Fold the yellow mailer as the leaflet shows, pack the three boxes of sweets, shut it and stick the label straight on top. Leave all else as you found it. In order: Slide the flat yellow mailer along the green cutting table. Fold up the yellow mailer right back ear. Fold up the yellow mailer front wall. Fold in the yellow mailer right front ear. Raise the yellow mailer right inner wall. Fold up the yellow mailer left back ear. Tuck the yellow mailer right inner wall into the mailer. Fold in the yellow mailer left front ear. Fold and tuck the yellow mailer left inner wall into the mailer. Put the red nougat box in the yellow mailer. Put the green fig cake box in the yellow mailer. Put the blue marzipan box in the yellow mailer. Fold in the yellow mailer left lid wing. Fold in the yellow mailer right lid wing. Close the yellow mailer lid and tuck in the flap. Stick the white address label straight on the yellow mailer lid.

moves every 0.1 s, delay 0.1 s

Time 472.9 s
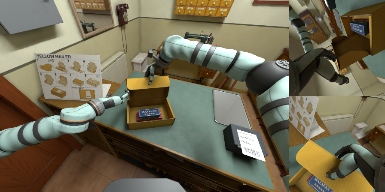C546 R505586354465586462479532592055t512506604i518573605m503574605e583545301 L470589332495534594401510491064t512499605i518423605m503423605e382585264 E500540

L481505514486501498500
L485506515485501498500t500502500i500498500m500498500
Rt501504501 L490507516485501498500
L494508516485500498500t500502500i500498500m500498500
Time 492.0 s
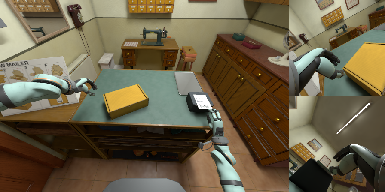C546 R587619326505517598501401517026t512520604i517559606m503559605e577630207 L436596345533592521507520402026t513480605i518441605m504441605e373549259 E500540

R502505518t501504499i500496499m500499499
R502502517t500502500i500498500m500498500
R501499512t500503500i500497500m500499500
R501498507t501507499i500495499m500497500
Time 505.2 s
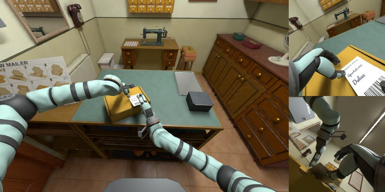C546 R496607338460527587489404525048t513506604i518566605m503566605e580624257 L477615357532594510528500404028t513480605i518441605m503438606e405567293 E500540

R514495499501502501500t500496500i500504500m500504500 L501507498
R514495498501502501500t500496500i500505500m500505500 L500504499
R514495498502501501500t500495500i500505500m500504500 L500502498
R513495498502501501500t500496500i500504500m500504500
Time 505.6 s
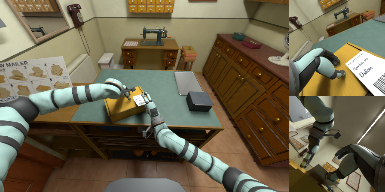C546 R502606338462525589490403523057t513501604i518571605m503571605e584624255 L478618356532594510528500404026t513480605i518441605m504441605e405569292 E500540

R514495498502502501500t500495500i500504500m500504500 L500500499
R514496499t500496500i500504500m500504500 L500497499
R513495499502501500500t500496500i500505500m500505500 L499493498
R512495498502501500500m500504500 L497488497t500502499i500498500m500497500
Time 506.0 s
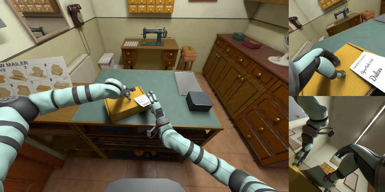C546 R508604338463523590492403521068t513496604i518576605m503576605e588623253 L478618356532594509528500404027t513480605i518441605m504441605e405569292 E500540

R510496498501501501500i499503500m500503500 L491487493501499500500t500502500m500498500
R507497498 L485487490502499500500t500503500i500497500m500498500
R503497498501501500500t501501501 L481487488502500500500t500504500i500496500m500497500
R501498499 L479487486502500501500t500503500i500497500e481488488
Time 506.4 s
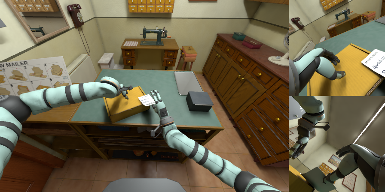C546 R512603337464521591493402520074t513494604i518581605m503580605e591622251 L474613353532594511528502404030t513482604i518439605m504439605e400566290 E500540

Rt501502501 L478488486502499501500t500505500i500495500m500495500
L478488486t500502500i500498500m500498500
Rt500502500 L478488486501499501500t500506500i500495500m500495500
L479488486502499501500t500502500i500498500m500498500
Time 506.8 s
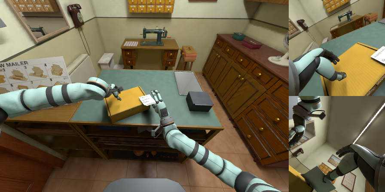C546 R513603337464521591493402519073t514495605i517581605m503580605e591622251 L464608348532594514529504404039t513486604i518435605m503435605e392561284 E500540

Rt499501500 L479488486t500506500i500494500m500494500
L478488486502500500500t500502500i500498500m500498500
L478488486502499501500t500507500i500494500m500493500
L479488485502499501500t500502500i500499500m500498500
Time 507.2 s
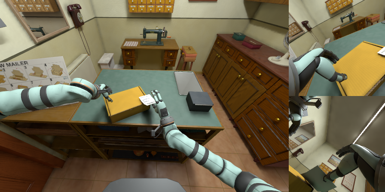C546 R513603337464521591493402519072t513496605i517581605m503580605e591622251 L455603342531594517530508405048t513491605i518430605m503430605e383557275 E500540

L479487486502499501500t500507500i500494500m500493500
Rt499500499 L479487486t500502500i500498500m500498500
L480488486501500501500t500507500i500493500m500493500
L480489487502500501500t500503500i500497500m500498500
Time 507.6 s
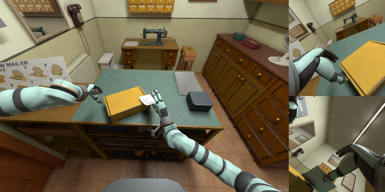C546 R513603337464521591493402519071t513497605i517581605m503580605e591622252 L445598336529593520532511406058t512496605i518426605m503425605e377551265 E500540

Rt500499500 L484491489502499500500t500506500i500495500m500495500
L490493492501499500500i500497500
L496496496
hold
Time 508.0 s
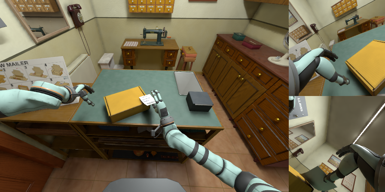C546 R513603337464520591493402519072t512496604i517581605m503580605e592622252 L438595332529593523532513406069t512502605i518420605m503420605e373546256 E500540

Rt501500500
hold
hold
hold
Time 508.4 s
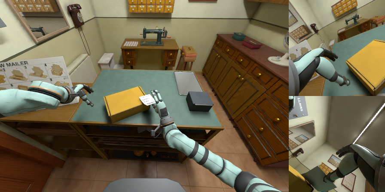C546 R513603337465521591493402519072t513496604i517581605m503580605e591622252 L437595332529593523532513406071t512503605i518420605m503419605e373546256 E500540

hold
hold
L501498499
hold
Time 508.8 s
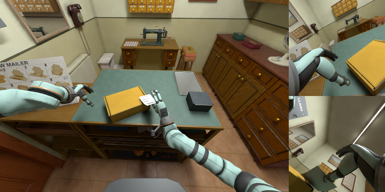C546 R513603337465521591493402519072t513496604i517581605m503580605e591622252 L437595332529593523532513406071t512503605i518420605m503419605e373546256 E500540

hold
R501497498t500501500m500499500 L502499500500504501500t500499500i500501500m500501500
R501495498t500507501i500496500m500497500 L503499502500508503500t500495501i500503501m500502500
R501493499501500501500t500519501i500488501m500493500 L504500505500512504500t500498500i500502500
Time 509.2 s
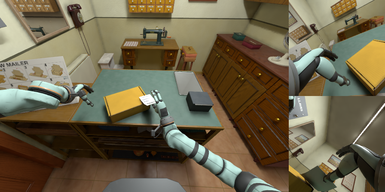C546 R513602337465521591493402519072t513496604i517581605m503580605e592622252 L438595332529593522530513405070t512503605i518420605m503419605e373546256 E500540

R501491499502500501500t500523501i500486501m500493500 L505501507500516505500t500497500i500502500m500501500
R501490499502500501500t501529498i500482500m500491500 L506501508500517506500t501486501i500509501m500504500
R500490499502500501500 L506501508500518506500t500498500i500502500m500505500
R499491500502500501500t500488499i500502499 L506501508500518505500t500498500i500503500e502499507
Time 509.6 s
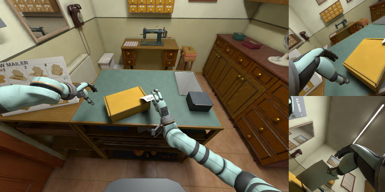C546 R513599337464518592494402517039t513518606i517566606m503572605e592622252 L439596335525595516507514401062t513497605i518424606m503422605e373546257 E500540

R497492500502500501500t499486499i500503499m500494500 L506500508500518505500t500502499i500500499m500505500e504498509
R492493500t499478499i500508499m501500500 L506500507500518506500i500502499
R488495501501499500500t499489499i500502500m500498500 L506501507500518506500t500499500i500503500m500505500
R485496502502498500500 L506501508500518506500t500497500i500504500
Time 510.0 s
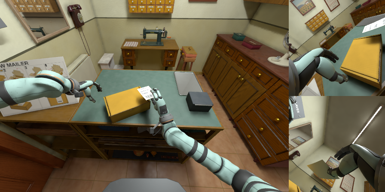C546 R511597338464516592495401515041t513512604i517565605m503566605e589622254 L442597339521597509479513403055t513495605i518427605m503428605e375546261 E500540

R484496502t500496500i500497500m500497500e490499512 L506501508500518506500i500505500m500505500
R484497502501498501500t501505501m500499500e489500512 L506501508500519506500m500503500
R484496502t501517499i500492499m500497499e488500510 L506501507501519506500t500497500i500505500m500504500
R484496503501498500500t502528496i500486497m500494498e487500509 L507501507501518506500t500497500
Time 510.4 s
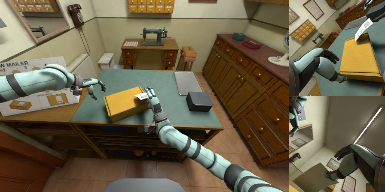C546 R504595339462514591495401513047t513505604i517565605m503565605e584622258 L444598342514599503452509413048t513492605i518432605m503433606e378547266 E500540

R484496503t502527494i500485497m500493498e487499509 L507501507500518506500t500497500i500505500m500504500
R481499504501498501500t502522493i500487496m500493498 L506501507500518506500t500496500i500503500
R478500507501498501500t501511497i500494499 L506500507500517506500t500496500i500503500m500503500
R475501509501498500500t500503500i500498500m500498500 L505500505500514505500t500496500
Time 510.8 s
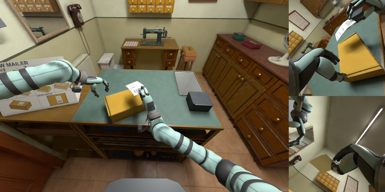C546 R495594341459512591496401511007t515534599i517550602m503558603e578622262 L446600346505600501429504430040t513489605i518437605m503436605e382550273 E500540

R474501510501498500500t499496502i500502501m500501501 L504500503500509503500t500495500
R480501508t500506498i500491497m500490499 L502499500501504502500t500495499i500504499m500502499
R487500505500499500500t500504499i500493499m500491500 Lt500498500i500500499m500501500
R494499501t500503500i500494500 L501498499500500500500t500499500i500499500
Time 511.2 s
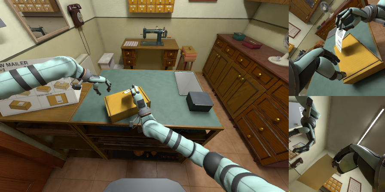C546 R485596345457510590496401510003t514536599i517548602m503555603e569620267 L447600347500600500419500441033t513484605i518439605m503438605e385552276 E500540

R499499499500499500500t500500501i500497501m500497501
Rt499498501i500499500m500499501
Rt499498501i500500501
R501498499t499497502i500501501m500499501
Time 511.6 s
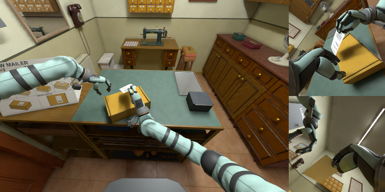C546 R483596346456510589496401510000t514535601i518545603m503548604e568620269 L447600348500600500419500441032t513483605i518438605m503439605e385552277 E500540

Rt499496502
R501499499t500499501i500499500m500499500 L501498498
R501501499500501501500t500501500
R501504500499502503500t500501500
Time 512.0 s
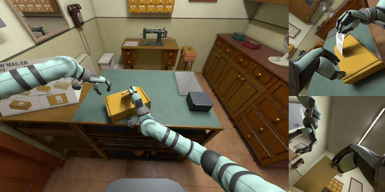C546 R483596346456511589496401510002t513532603i518546604m503547605e568620269 L447600348500600500419500441032t513483605i518438605m503439605e385552276 E500540

R500508500498503504500t500501500i500498500m500498500
R500510500498504504500t500501500 L503501501
R500510500499504504500i500499500 L508504504
R500510500499504504500i500499500 L514509508
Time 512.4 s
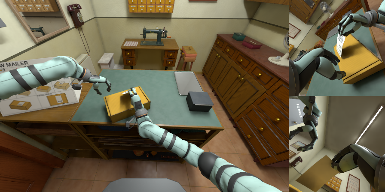C546 R482600347459511591501401512000t513533603i518544604m503546605e564621267 L448601348500600500419500441032t513483605i518438605m503439605e385552277 E500540

R500510500498503504500t500502500m500499500 L521514512
R500511499497502502500i500498500 L522515512
R501513498497501501500t500503499i500498499m500498499 L517511509
R502513496496501500500t500503499i500497499 L510505505501499500500
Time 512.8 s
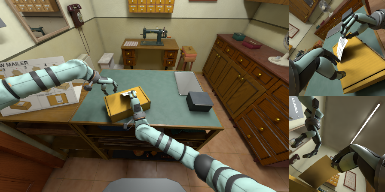C546 R482605347463511592506401515000t513533603i518544605m503545605e561622265 L455607353500600500419500441032t513483605i518438605m503439605e391556283 E500540

R503513495493500498500t500504499m500498500e504503495 L505501500
R503512495490499496500t500506499i499496499m500498500
R503510495488498495500t500506498
R503507496486498495500t501507498i499495498m500497499e506504492
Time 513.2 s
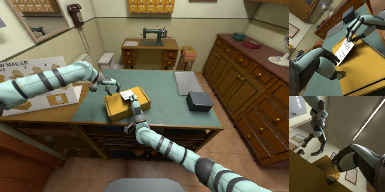C546 R483612346464522591504403525000t513533603i518543605m503544605e562624262 L458609354500600500419500441032t513483605i518438605m503439605e393558285 E500540

R503504497484498495500t501507497i500494498e510498502
R502502498486498495500t501508497e512494511
R501501498489498496500e509493512
R501500499493499497500m501497499
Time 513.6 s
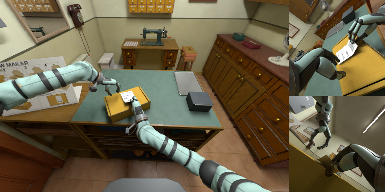C546 R483616344464543582495411545000t513534603i518543605m503544605e566624262 L457609354500600500419500441032t513483605i518438605m503439605e393558285 E500540

Rt501509497
L501498499
Ri499494498
Rt501510496i499493497
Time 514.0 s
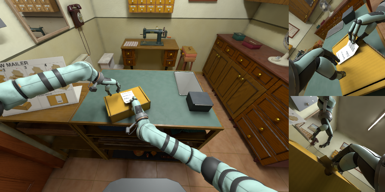C546 R483616344464549579492414550000t513534604i518542605m504544605e567623263 L457609354500600500419500441032t513483605i518438605m503439605e393558285 E500540

R501498498m500496498 L505500501
R501498498501499498500t501511496 L513502504
R501498498501499496500 L524506508
R502497497501499496500 L535510513
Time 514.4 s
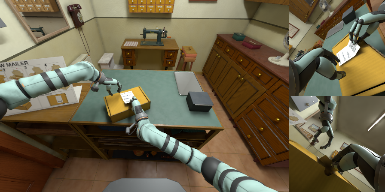C546 R483616344464549579491414550000t513534604i518542605m504543605e567623264 L460609356500600500419500441032t513483605i518438605m503439605e395558287 E500540

R502497498501499497500 L535513514
L527514510
L516514505
L506512501
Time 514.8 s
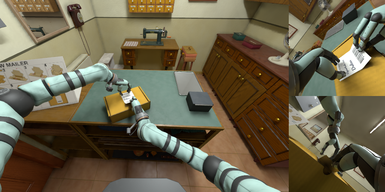C546 R483616343466550579487414549000t513534604i518542605m504543605e568622264 L473615361500600500419500441032t513483605i518438605m503439605e406563294 E500540

L501508499
L500506498
Lt499500500
L501506499
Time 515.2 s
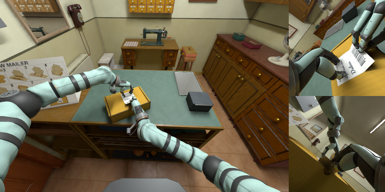C546 R484616344466550579486414549000t513534604i518542605m504543605e568622265 L475619362500600501419501441032t513483605i518438605m503439605e408565295 E500540

hold
Lm500499500
hold
R500497500500500498500t500506498i499497499m500498499
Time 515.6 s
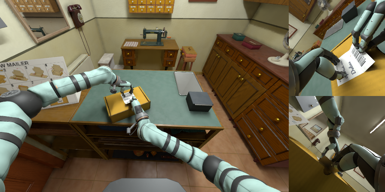C546 R483616344466550579486414549000t513534604i518542605m504544605e568622265 L475619363500600500419500441032t513484605i518438605m503439605e408565295 E500540

R499494502498500494500t499500500i500499500m500499500 Lt499499500m500498501
R499491505494500493500t500499500i500501500m500501500 L500506499500500500500
R499490506490500494500t500498500i500502500m500502500 Lt499498500
R499491506488500495500t500500499i500500499m500501500
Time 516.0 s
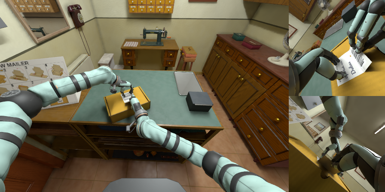C546 R483614346470557576480418554000t514532604i518543605m504544605e568620269 L475619363500600500420500441032t513484605i518438605m503439605e408565296 E500540

R499492506488500495500t499500500i500501500m500501500 Li500501500
R499493505488500495500t499496500i500506500m500505500
R499494504488500496500t498488500i500514501m500512500
R500496502491500497500t498483499i500516500m500513500 Lm500497501
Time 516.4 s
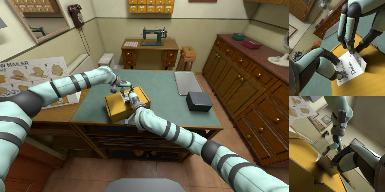C546 R482612348475572564474431568006t514528604i518546605m504547605e568614277 L475619363500600500420500441032t513484605i518438605m503439605e408565296 E500540

R501498499t498483499i500512500m500511500 Lt499497499
R503499496t498492499i500502500m500502500
R504499493t498494499i500503500m500504500
R504498492t499499500 Lt498496500
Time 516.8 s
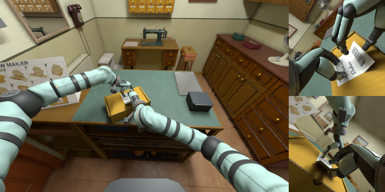C546 R483612347476576560473435571033t512513604i518558605m504558605e568611280 L475619363500600501420500441032t513484604i518439605m504439605e408565295 E500540

R504500495t500503501i500503500 Lm500496502
R502500497t501505501
Rt501505501
hold
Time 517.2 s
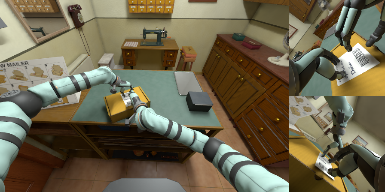C546 R483612345476576560473435571034t512515604i518561605m504562605e569612279 L475619363500600501420500440031t512483604i518439605m503439605e408565296 E500540

hold
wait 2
R501499501 Lm500496502
R501500502 Lt499498500i500500501
hold
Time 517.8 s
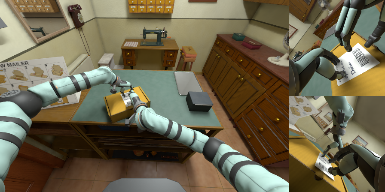C546 R483612345476576560473435571032t513517605i518561605m504562605e569612279 L475619363500600501420500440031t512483604i518439605m503439605e408565296 E500540

hold
R500499500 Lm500495502
hold
R501498500t500499500i500502500m500501500 L500506499i500499500
R503496498501500500500
R506492496502500501500t500497500i500503500m500503500
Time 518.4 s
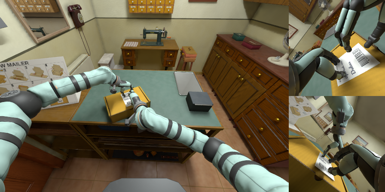C546 R483612345476576560473435571032t513517605i518561605m504562605e569612279 L475619363500600501420501441031t512483605i518439606m503439605e408565295 E500540

R510488493504501502500t500497500i500503500m500503500 L500504499
R514487491505502502500 L500502498t500498500i500499500m501494502
R519490491506502502500t500495500i500504500m500504500 L501498496i500499499e500495501
R523492492506501502500t500497500i500502500m500502500 L503495493
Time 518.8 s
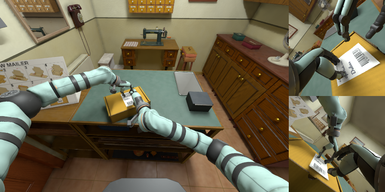C546 R487608342476573564475431568038t513514605i518565605m504565605e573613277 L475619362500600501420501441030t512482605i518439606m503439605e408565295 E500540

R526494492506501502500t500494500i500506500m500506500 L506495488t500501500m500496501
R527496492506502502500t500498500i500502500m500502500 L508496484t500502500m500501499
R527496492505502501500t500494500i500506500m500506500e521506482 L507500486m499504498
R527496492506502501500t500498500i500502500m500502500e521505482 L504504491
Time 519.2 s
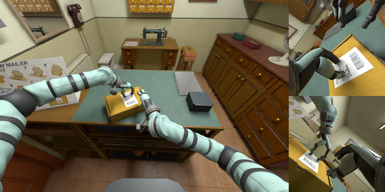C546 R498605339475566571479425562047t512510605i518569605m503569605e582615270 L477618358500600501420500441033t512481605i518438605m504434607e406562294 E500540

R527497493506502502500t500493500i500507500m500507500e522503482 L502505495m500503499
R527497494505502502500t500498500i500502500m500502500e522502481 L500504498
R527497494506502502500t500493500i500507500m500507500
R526497494506502502500t500497500i500502500m500502500 Li500501501
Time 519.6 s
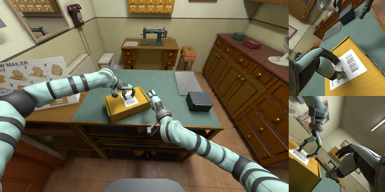C546 R510604336475559577482419556058t512505605i518575605m503575605e592616262 L478619356500600501420501441032t512483604i518438605m503438605e405563294 E500540

R520498495504501501500t500494500i500506500m500506500 Lt501501500m500501501
R513498496503501501500
L499502499
R501499500 L499500499
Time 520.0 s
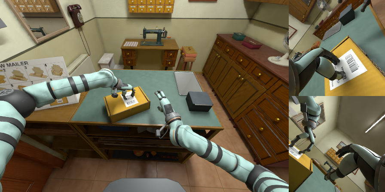C546 R519603334476553581485415551068t512499605i518580605m503580605e599616255 L478619356500600501420501441032t512483604i518439606m504439605e405563294 E500540

R500499500 L500497497
L502494494
L505492488
L508493483
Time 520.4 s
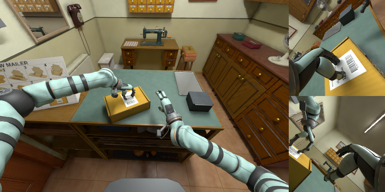C546 R520603334476553581485415551070t512498605i518581605m503581605e599616255 L478618355500600500420500441032t513483604i518439606m504439606e405562293 E500540

L508498482
L507502485
L504504490
L502506495
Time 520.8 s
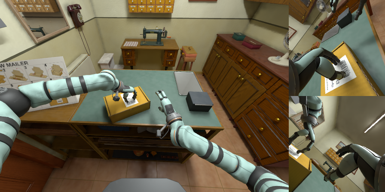C546 R520603334476553581485415551070t512498605i518581605m503581605e599616255 L481617348500600501420500441032t513483604i518439606m504439606e403561293 E500540

L501505498
L500503498
Lm500499500
Li500499499
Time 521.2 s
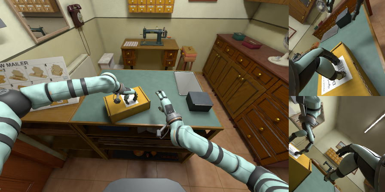C546 R520603334476553581485415551070t512498605i518581605m503581605e599616255 L482619347500600501420501441032t513483604i518439606m503439605e403562293 E500540

L500502499
Lt499500500
L500502499
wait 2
L500499499t499499500
L500496499
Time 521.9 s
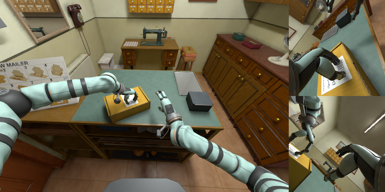C546 R520603335476553581485415551070t512498605i518581605m503581605e599616255 L482619347500600501420500441032t513483604i518438605m503439605e403562293 E500540

L499490499m500499500
L497485497t500502500i500498500m500497500
L491484492500498500500i500498501m500498500
L484484489501496499500t501504500i500497500m500497500
